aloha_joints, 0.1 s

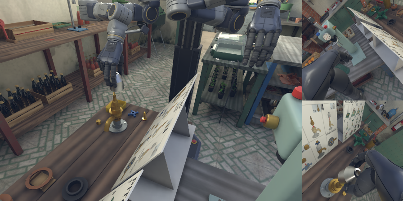R joints 40 93 -86 98 65 -69 53, 549 -119 245, 0 1 -100, 98 18 0, 45, tips 15 16 124, 24 75 125, 6 75 126, -10 41 57, -22 42 51. L joints -36 105 60 114 -79 -103 -75, 422 293 375, 0 0 -100, -100 0 0, 96, tips 15 12 123, 21 -106 124, 4 -106 125, -13 -107 122, -28 -104 102. Torso joints 614. Base. Camera 1022 224 546, -76 -32 -56, -41 91 4
[-0.637, 1.826, 1.049, 1.993, -1.377, -1.805, -1.312, 1.00, 0.015, 0.012, 0.123, 0.021, -0.106, 0.124, 0.004, -0.106, 0.125, -0.013, -0.107, 0.122, -0.028, -0.104, 0.102, 0.703, 1.620, -1.505, 1.716, 1.131, -1.203, 0.921, 0.47, 0.015, 0.016, 0.124, 0.024, 0.075, 0.125, 0.006, 0.075, 0.126, -0.010, 0.041, 0.057, -0.022, 0.042, 0.051, 0.614, 0.000, 0.000, 0.000]

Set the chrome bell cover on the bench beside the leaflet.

[-0.638, 1.819, 1.059, 2.001, -1.369, -1.799, -1.317, 1.00, 0.015, 0.012, 0.123, 0.021, -0.106, 0.124, 0.004, -0.106, 0.125, -0.013, -0.107, 0.122, -0.028, -0.104, 0.102, 0.610, 1.573, -1.558, 1.663, 1.053, -1.180, 0.979, 0.31, 0.016, 0.034, 0.121, 0.023, 0.066, 0.124, 0.006, 0.066, 0.123, -0.011, 0.042, 0.057, -0.021, 0.042, 0.051, 0.617, 0.000, 0.000, 0.000]
